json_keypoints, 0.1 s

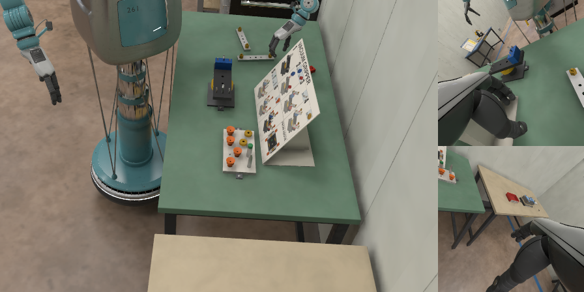R 338 -455 1153, 0 0 -100, 100 0 0, 96, tips 15 -12 123, 21 106 124, 4 106 125. L 378 485 986, -1 0 -100, -3 100 0, 47, tips 15 -16 124, 22 -77 125, 4 -77 125. Base. Camera 1569 -794 2198, -53 45 -72, 58 81 8
{"right": {"points": [338.2, -455.3, 1273.2, 280.4, -455.2, 1153.1, 396.4, -455.1, 1153.3], "thumb": [15.0, -12.0, 123.1], "index": [21.2, 105.6, 124.3], "middle": [4.0, 106.3, 125.3]}, "left": {"points": [379.1, 486.0, 1105.7, 377.5, 518.8, 985.5, 379.4, 452.2, 985.8], "thumb": [15.1, -15.7, 124.2], "index": [21.5, -77.4, 125.4], "middle": [4.1, -77.3, 124.8]}, "base": [0.0, 0.0, 0.000]}

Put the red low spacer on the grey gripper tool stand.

{"right": {"points": [338.3, -455.3, 1273.1, 280.4, -455.2, 1153.1, 396.4, -455.2, 1153.2]}, "left": {"points": [389.3, 519.2, 1096.7, 377.7, 550.0, 976.6, 401.7, 488.2, 976.7], "index": [21.5, -77.5, 125.3], "middle": [4.1, -77.6, 124.7]}}
